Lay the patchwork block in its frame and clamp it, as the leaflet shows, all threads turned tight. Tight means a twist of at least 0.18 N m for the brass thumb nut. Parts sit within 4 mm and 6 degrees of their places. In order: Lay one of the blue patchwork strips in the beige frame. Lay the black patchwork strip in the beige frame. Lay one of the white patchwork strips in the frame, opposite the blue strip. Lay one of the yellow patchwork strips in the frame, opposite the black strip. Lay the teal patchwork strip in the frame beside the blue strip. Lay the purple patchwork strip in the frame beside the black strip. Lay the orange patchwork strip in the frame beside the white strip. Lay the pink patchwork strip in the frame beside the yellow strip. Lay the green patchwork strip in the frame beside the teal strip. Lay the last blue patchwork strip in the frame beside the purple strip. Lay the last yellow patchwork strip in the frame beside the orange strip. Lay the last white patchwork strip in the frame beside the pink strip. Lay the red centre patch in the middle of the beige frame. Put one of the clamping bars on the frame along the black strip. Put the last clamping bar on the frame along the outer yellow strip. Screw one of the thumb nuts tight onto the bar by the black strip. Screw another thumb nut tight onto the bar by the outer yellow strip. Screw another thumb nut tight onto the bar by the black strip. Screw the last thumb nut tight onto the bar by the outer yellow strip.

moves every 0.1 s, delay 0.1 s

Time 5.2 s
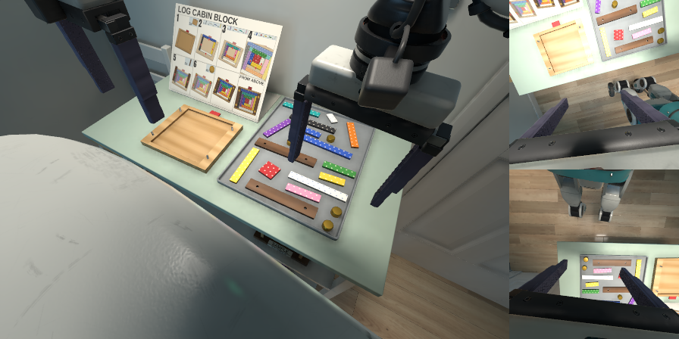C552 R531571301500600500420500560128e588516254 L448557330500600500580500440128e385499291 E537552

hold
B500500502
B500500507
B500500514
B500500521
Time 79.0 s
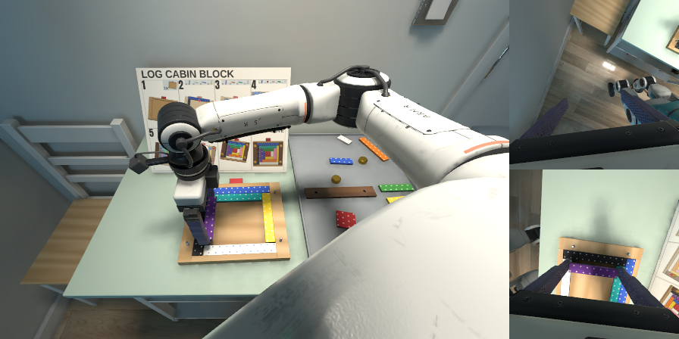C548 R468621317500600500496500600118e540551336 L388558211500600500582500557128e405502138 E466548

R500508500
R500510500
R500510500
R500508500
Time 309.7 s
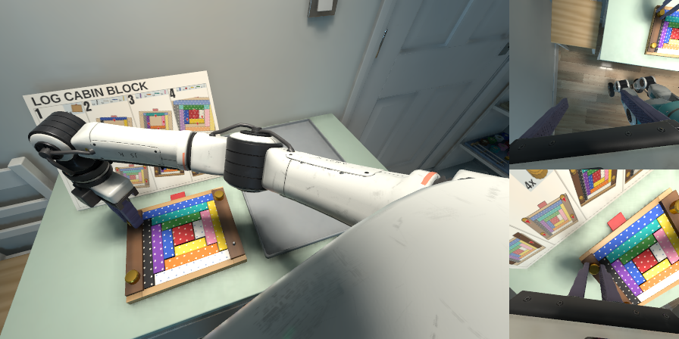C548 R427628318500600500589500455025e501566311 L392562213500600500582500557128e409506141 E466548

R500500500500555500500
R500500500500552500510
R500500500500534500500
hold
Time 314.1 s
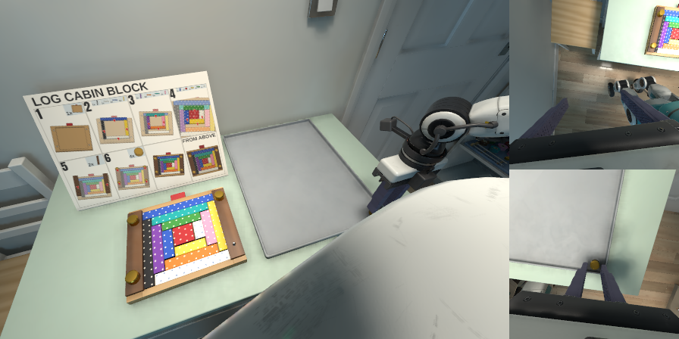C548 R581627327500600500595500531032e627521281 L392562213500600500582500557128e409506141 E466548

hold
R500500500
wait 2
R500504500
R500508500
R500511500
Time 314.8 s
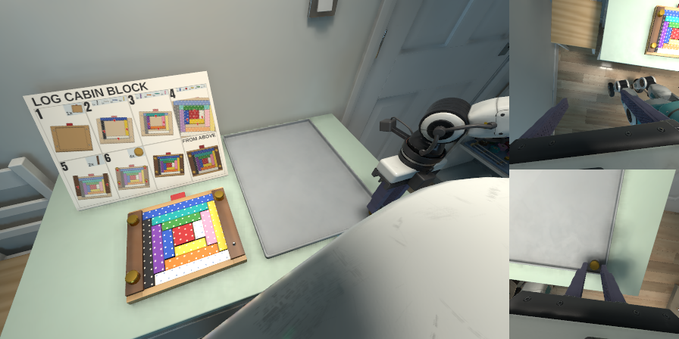C548 R581627327500600500595500531032e627521281 L392562213500600500582500557128e409506141 E466548

R500512500
R500511500
R500508501
R500505500
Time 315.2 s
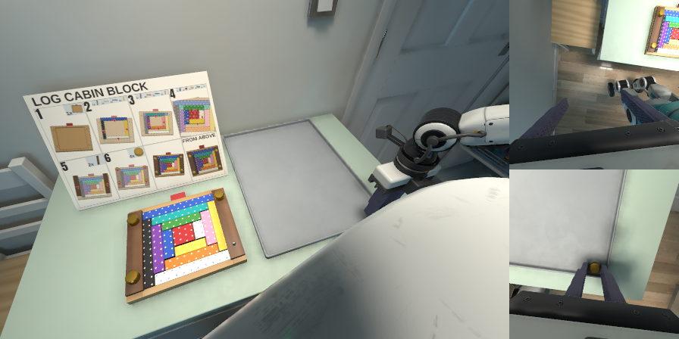C548 R581632327500600500595500531032e626523284 L392562213500600500582500557128e409506141 E466548

hold
R500500500
R500499500500500500468
hold
R500500500
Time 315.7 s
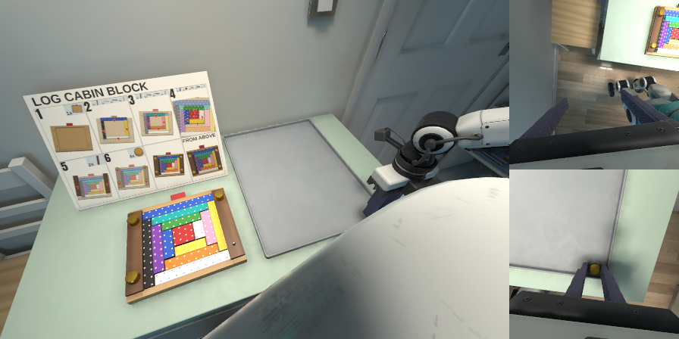C548 R581633327500600500595500531032e626523285 L392562213500600500582500557128e409506141 E466548

hold
hold
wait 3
R500492500e502501494
R499484500500499500500
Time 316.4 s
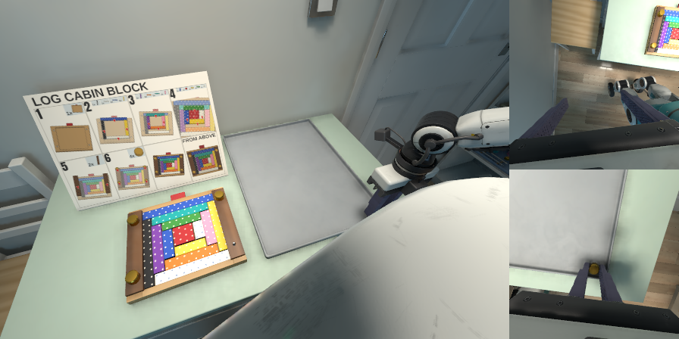C548 R581633328500600500595500531024e626523285 L392562213500600500582500557128e409506141 E466548

R496478500500493500500
R492477500500487500500
R486479500500484500500
R481484499500482500500
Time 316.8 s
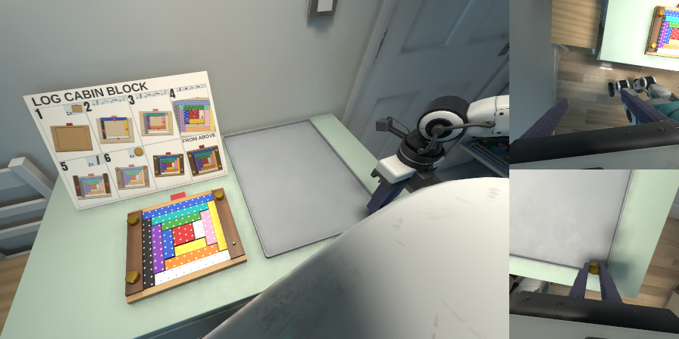C548 R580625328500600500591500540024e627522281 L392562213500600500582500557128e409506141 E466548

R478489499500482500500
R475492498500482500500
R474496498500481500500
R474498498500481500500
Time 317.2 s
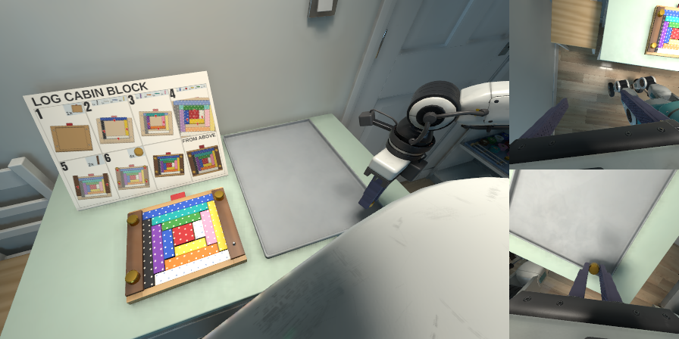C548 R570619327500600500577500564024e626524285 L392562213500600500582500557128e409506141 E466548

R475499499500482500500
R474500498499482500500
R474501498499482500500
R474500498500482501500
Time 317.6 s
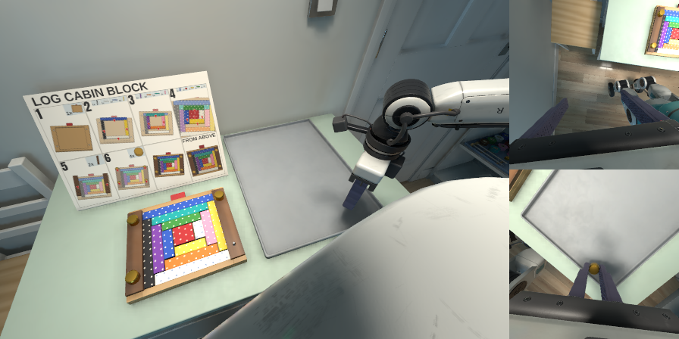C548 R559619326500600500556500583024e623530294 L392562213500600500582500557128e409506141 E466548

R475500497500481501500
R474500497500481500500
R474500497500482500500
R474500496500482500500
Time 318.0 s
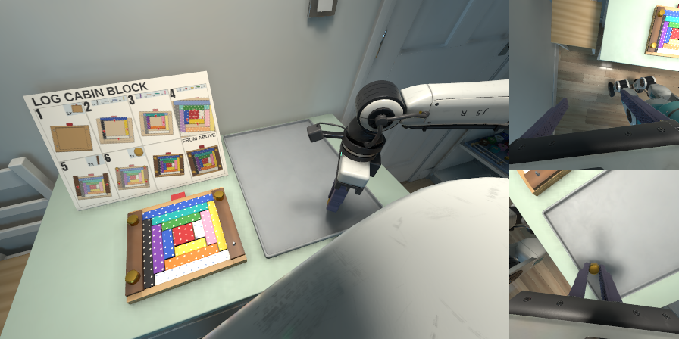C548 R548619325500600500530500595024e619537304 L392562213500600500582500557128e409506141 E466548

R475500495500482500500
R475499495500481500500
R475500495500481501500
R475500494500482501500
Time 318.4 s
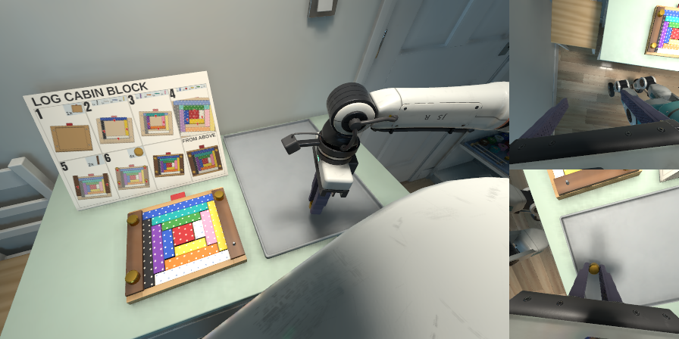C548 R537619323500600500503500600024e611546314 L392562213500600500582500557128e409506141 E466548

R475500494500482500500
R475500494500482500500e474514518
R475500493500482500500e474511517
R475500492500481500500
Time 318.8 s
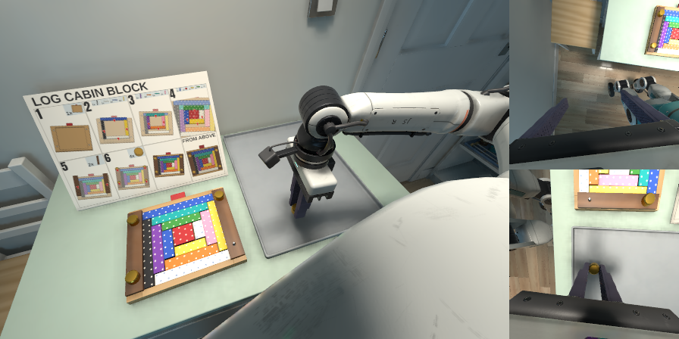C548 R526619320500600500475500597024e601553322 L392562213500600500582500557128e409506141 E466548

R476500491500481500500
R476500491500482501500
R476500491500482501500
R476500491500482500500
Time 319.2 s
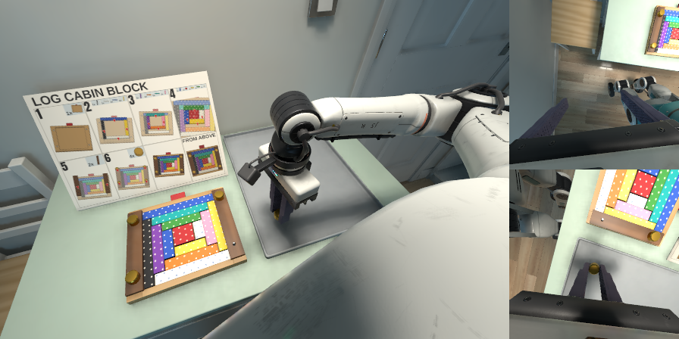C548 R515619317500600500449500586024e589558328 L392562213500600500582500557128e409506141 E466548

R476500490500482500500
R476500490500481500500
R476501491500481500500
R476502491500482500500
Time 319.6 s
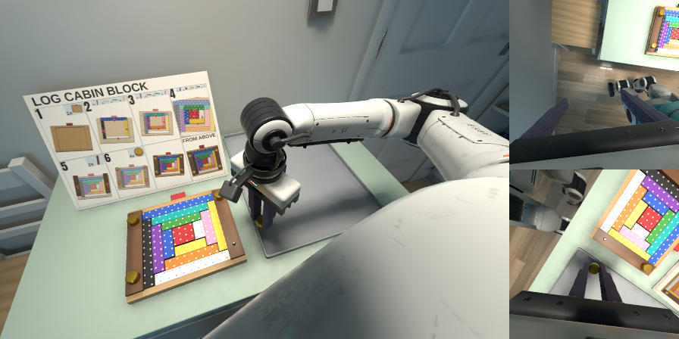C548 R504619312500600500427500568024e576562332 L392562213500600500582500557128e409506141 E466548

R477505490500482501500
R478507491500483501500
R484510494500489501500
R491511496
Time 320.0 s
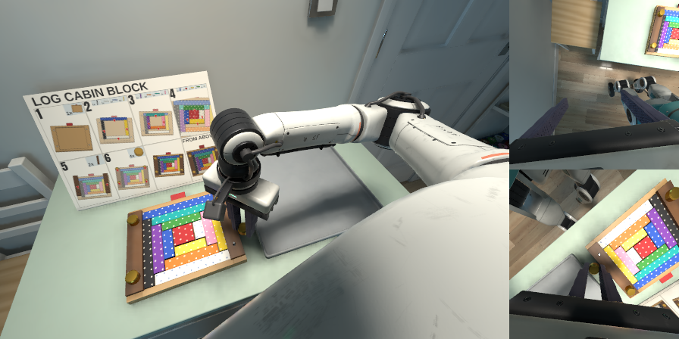C548 R494621309500600500411500546024e564565334 L392562213500600500582500557128e409506141 E466548

R496508498500500500500
R499504500
R500501500
hold
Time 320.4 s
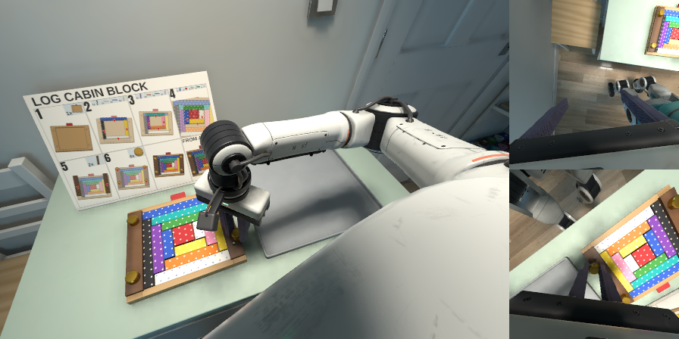C548 R492624308500600500409500543024e562567333 L392562213500600500582500557128e409506141 E466548

hold
hold
R500500500
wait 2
R497501494
R495501490
R496501490
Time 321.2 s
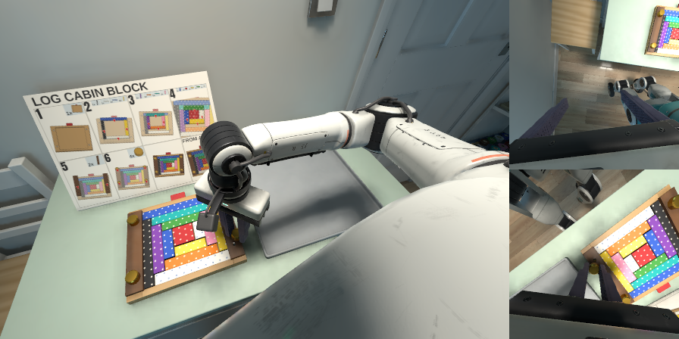C548 R491625307500600500410500543024e561567333 L392562213500600500582500557128e409506141 E466548

R497500493
R498500497
R499501499
R500502500
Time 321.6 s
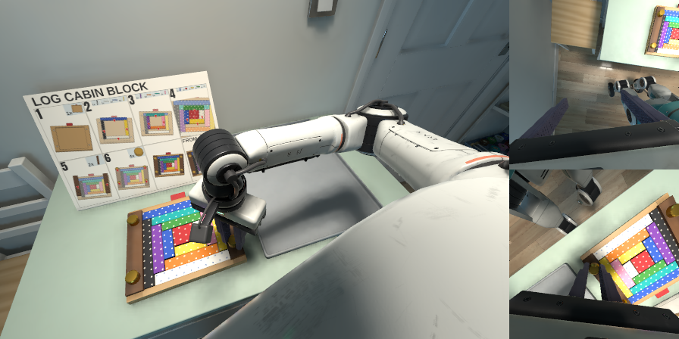C548 R490625304500600500410500543024e558568333 L392562213500600500582500557128e409506141 E466548

R500503500
R500503500
R500503500
hold
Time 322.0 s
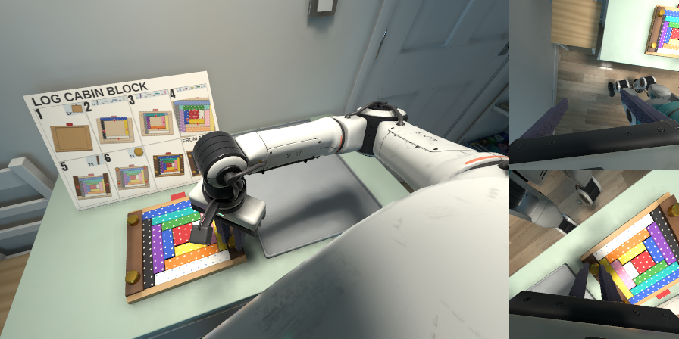C548 R490626304500600500410500543024e558569333 L392562213500600500582500557128e409506141 E466548

hold
R500501500500522500500
R500501500500544500500
R500501500500552500500
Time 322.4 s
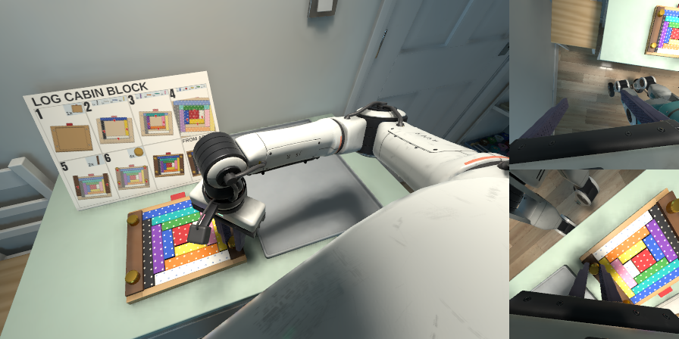C548 R490626304500600500416500554024e558569333 L392562213500600500582500557128e409506141 E466548

R500501500500553500500e500505498
R500501500500553500500e501497502
R500501500500553500500
R500501500500553500500e500504498
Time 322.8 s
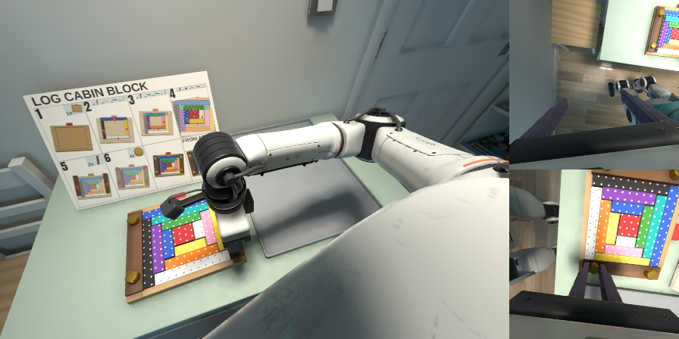C548 R490626304500600500478500598024e558571332 L392562213500600500582500557128e409506141 E466548

R500501500500553500500e500498501
R500501500500552500500
R500501500500552500500e500503499
R500501500500553500500e500497501
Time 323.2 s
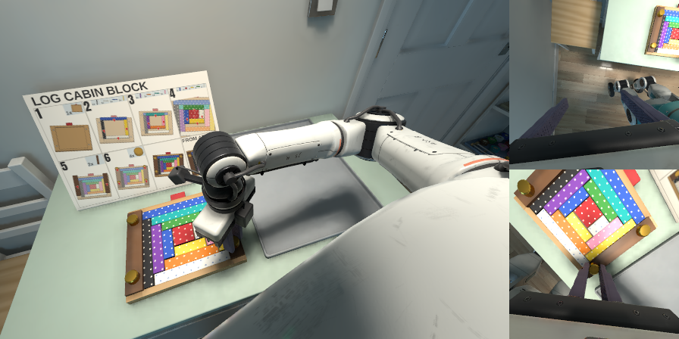C548 R490626304500600500554500584024e558571332 L392562213500600500582500557128e409506141 E466548

R500501500500553500500
R500501499500552500500e500504498
R500501499500552500500e500500500
R500501499500553500500
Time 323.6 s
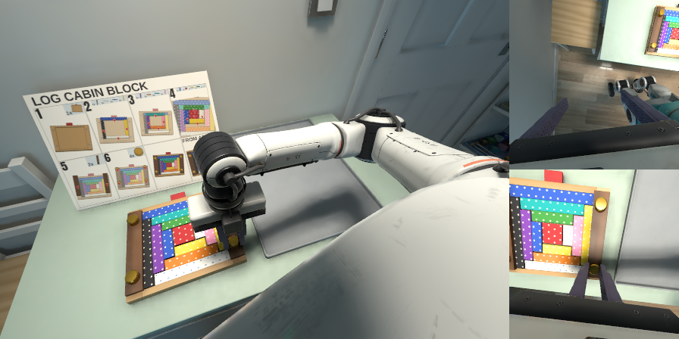C548 R490626304500600500598500520024e558571332 L392562213500600500582500557128e409506141 E466548

R500501499500553500500
R500501499500552500500e500509496
R500501499500549500510
R500501499500531500500
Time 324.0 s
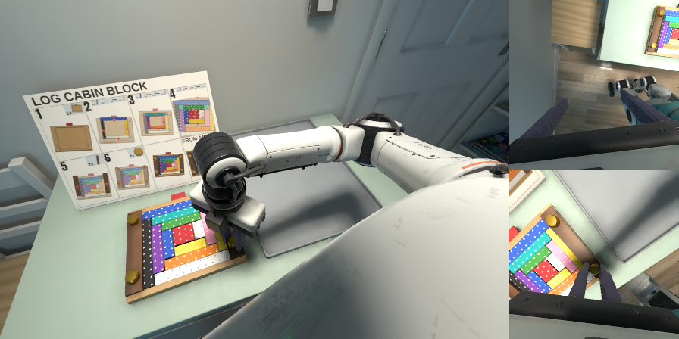C548 R490626304500600500583500445024e558574331 L392562213500600500582500557128e409506141 E466548

hold
hold
hold
hold
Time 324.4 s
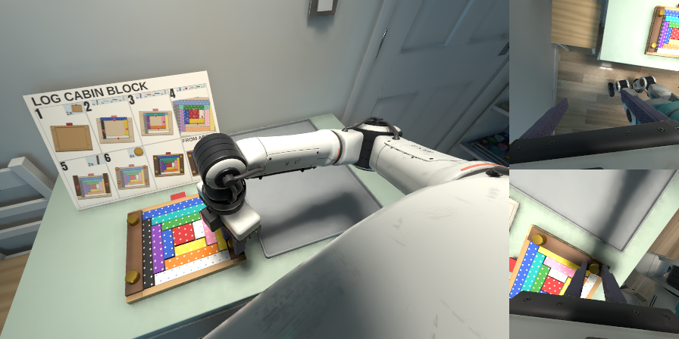C548 R490627303500600500565500424034e558575330 L392562213500600500582500557128e409506141 E466548

R500500501500477500500
R500500501500455500500
R500500500500447500500
R500500500500446500500
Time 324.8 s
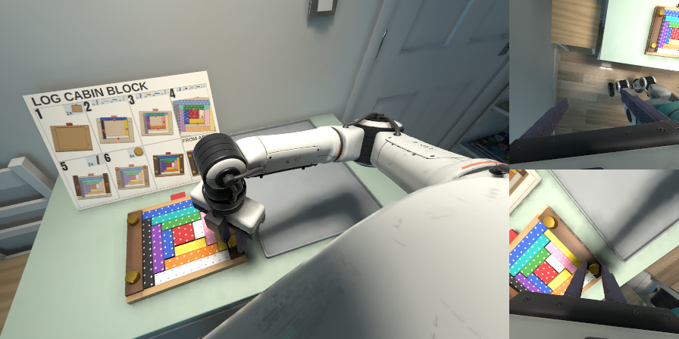C548 R490627304500600500591500458034e558573331 L392562213500600500582500557128e409506141 E466548

R500500500500445500500
R499500500500445500500
R499500500500445500500
R500500500500446500500
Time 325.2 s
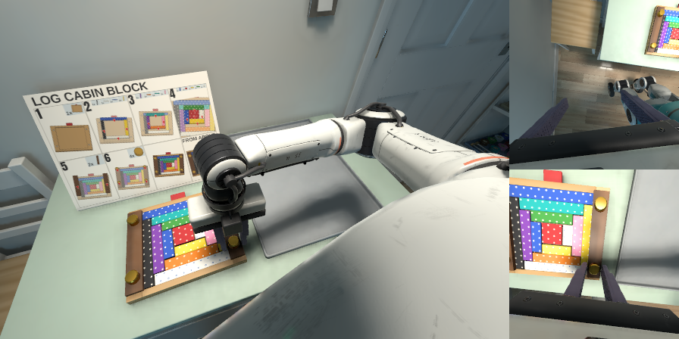C548 R490627304500600500592500539034e558569333 L392562213500600500582500557128e409506141 E466548

R501499500499446500500
R500500500499446500500
R500500501500446500500
R500500500500445500500e499488504
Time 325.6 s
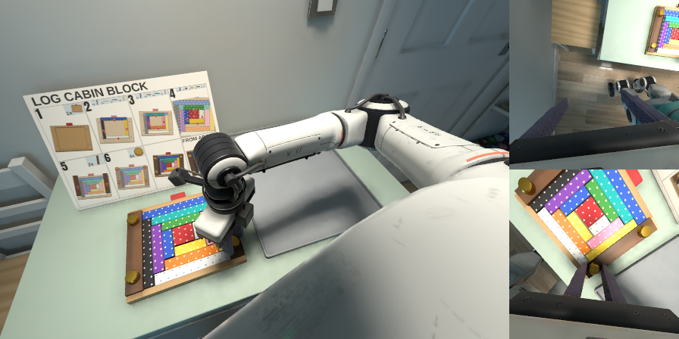C548 R490627304500600500535500594034e558565334 L392562213500600500582500557128e409506141 E466548

R500500500500445500500
R500500500500446500500
R500500500500446500500
R500500500500445500500
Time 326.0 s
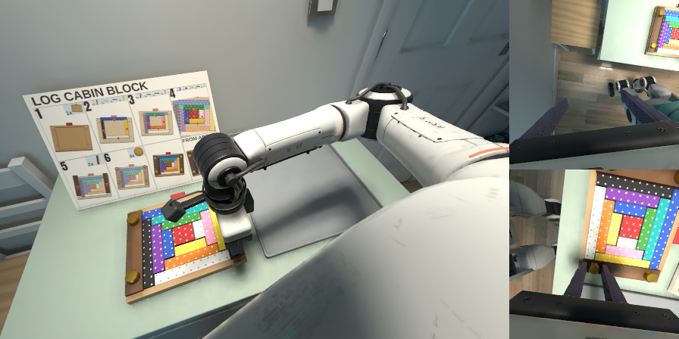C548 R490627304500600500455500589034e558561335 L392562213500600500582500557128e409506141 E466548

R500499500500445500500
R500500500500446500500
R500500500500446500500
R500500500500446500500
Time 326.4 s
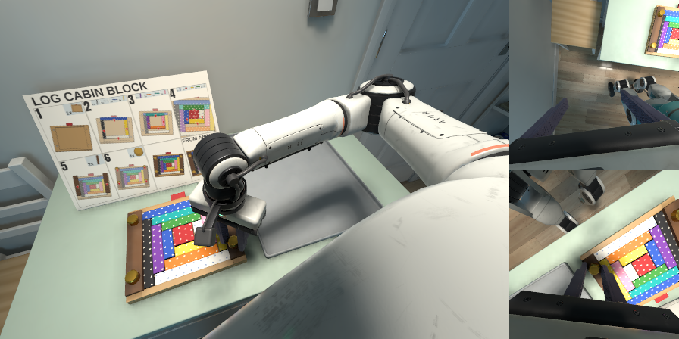C548 R490627304500600500404500528034e558558336 L392562213500600500582500557128e409506141 E466548

R500500500500446499500
R499500500500445500500
R500500499500445500500e498489502
R501500500500446500500
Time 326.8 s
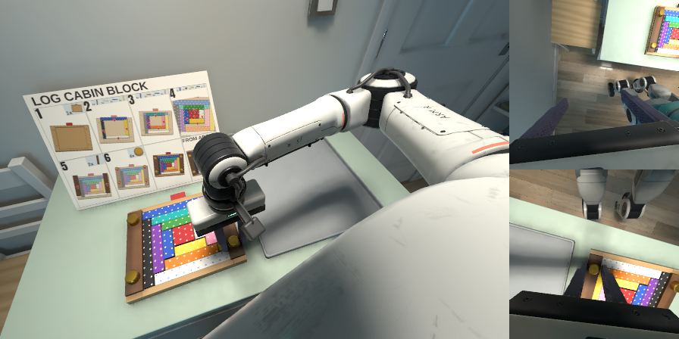C548 R490627304500600500414500449034e557555337 L392562213500600500582500557128e409506141 E466548

R500500500500446500500
R500500500500446500500
R499500500500445500500
R500500500500449500500
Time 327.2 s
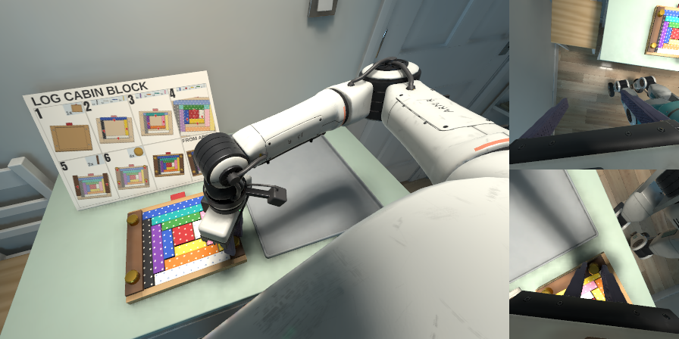C548 R490626304500600500489500401034e557551338 L392562213500600500582500557128e409506141 E466548

R500500500501468500500
hold
hold
R500500500500500499465
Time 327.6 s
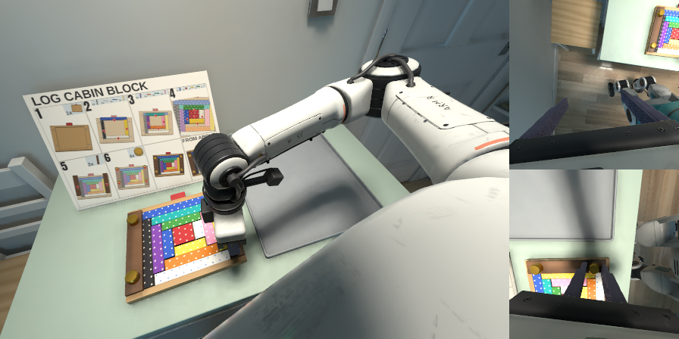C548 R490626304500600500518500402034e556550338 L392562213500600500582500557128e409506141 E466548

hold
hold
hold
hold
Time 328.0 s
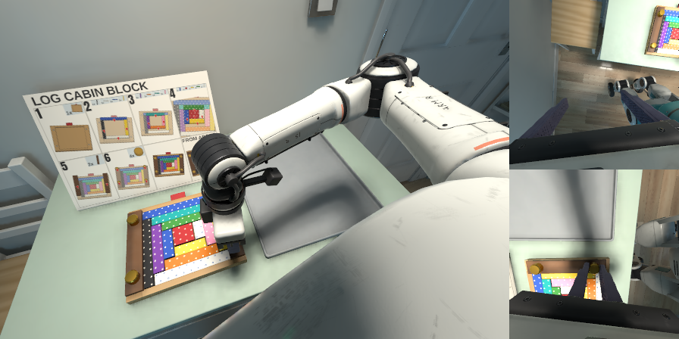C548 R490626304500600500518500402025e556550338 L392562213500600500582500557128e409506141 E466548

hold
R501500500500504500500
R501500500500523501500
R501500500500543500500
R501500500500553500500
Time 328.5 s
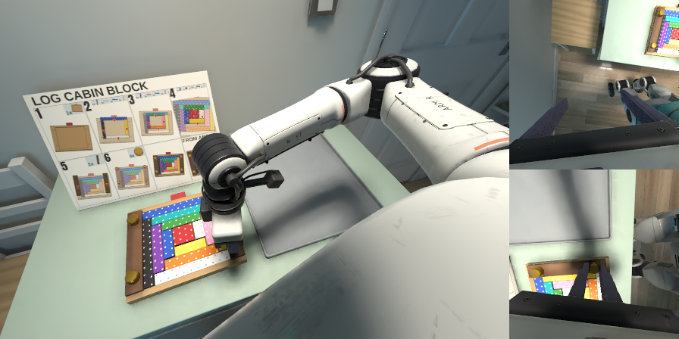C548 R490626304500600500503500400025e556550338 L392562213500600500582500557128e409506141 E466548

R500500500500554500500
R500500500499554500500
R500500500499555500500e501504499
R500500499500555500500
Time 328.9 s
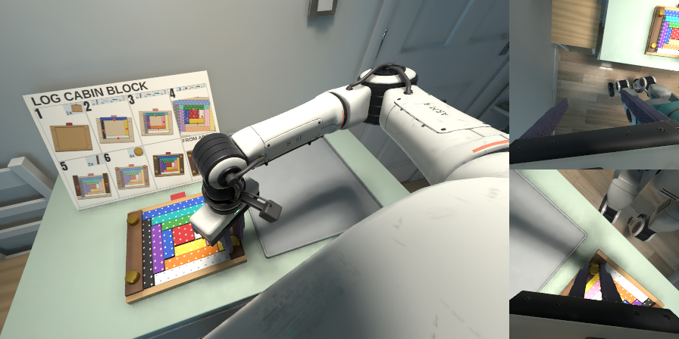C548 R490627304500600500430500428025e557554337 L392562213500600500582500557128e409506141 E466548

R500500499500554500500
R500500499500554501500
R500500499500555501500
R500500499499555500500
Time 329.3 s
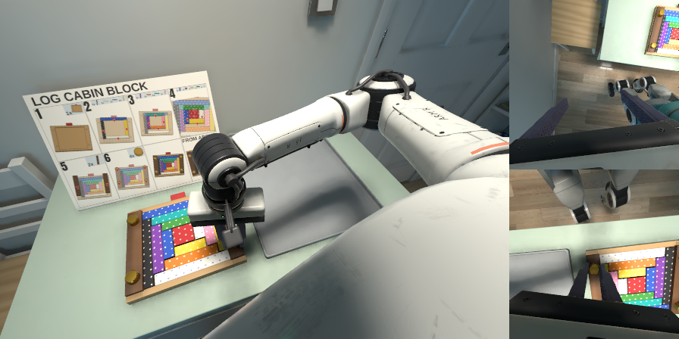C548 R490627304500600500400500502025e557556336 L392562213500600500582500557128e409506140 E466548

R500500499499554501500
R499500499500554501500
R499500499500555500500e500505499
R499500499500555500500
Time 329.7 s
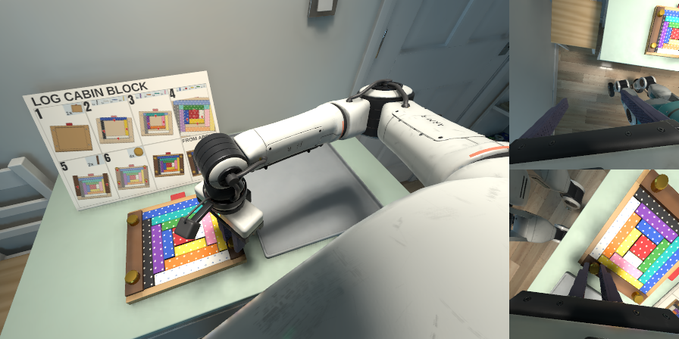C548 R490627304500600500442500581025e558560335 L392562213500600500582500557128e409506140 E466548

R499500500500554501500
R499500500500554501500
R499500500500555500500
R499500500500555500500
